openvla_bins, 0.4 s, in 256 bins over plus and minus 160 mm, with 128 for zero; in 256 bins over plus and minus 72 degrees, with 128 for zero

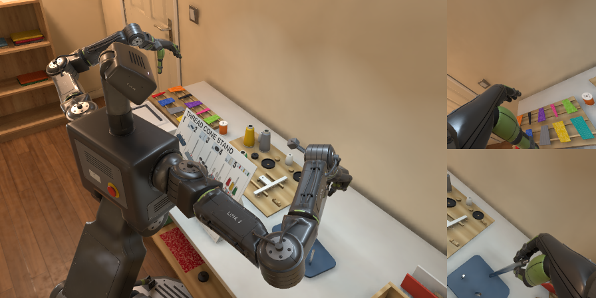R 305 128 1104, -3 79 62, 77 -37 51, 5, tips 14 34 124, 25 53 125, 6 54 125, -10 41 57, -22 41 51. L -227 -361 1564, 15 64 75, -63 65 -43, 96, tips 15 12 123, 21 -106 124, 4 -106 125, -13 -107 122, -28 -104 102. Base. Camera 1008, 2 -79 -61

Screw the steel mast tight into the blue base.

129 129 127 126 185 172 0 128 128 128 128 128 128 128 127 128 128 129 127 128 128 128 128 128 128 128 128 128 255 128 128 128 128 128 128 128 128 128 128 128 128 128 128 128 128 128 128
